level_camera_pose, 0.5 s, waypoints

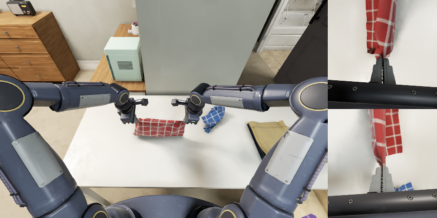R 111 603 453, -14 97 19, 0 -19 98, 1. L -145 602 455, 13 97 19, 0 19 -98, 2. Base. Head 0 49. Camera 1577, 0 75 66, 100 0 0
R528651363486597519500481598001 L464651364513597519500519402002 B500500500 E500500

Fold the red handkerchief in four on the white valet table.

R528660353486597518500482598000 L464659354513597518500519402000 E498500
